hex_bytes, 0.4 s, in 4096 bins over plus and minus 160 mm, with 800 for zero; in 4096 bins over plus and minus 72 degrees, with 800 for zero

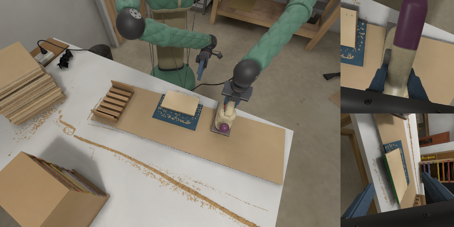R 144 768 685, -31 38 -87, -13 -93 -35, 91. L 258 684 437, 0 100 0, 94 0 -35, 34. Base. Camera 1669, -3 87 49, 100 3 0

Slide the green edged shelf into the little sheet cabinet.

7EC7FC80D8008008002D18027F97F1800800800C72800800800
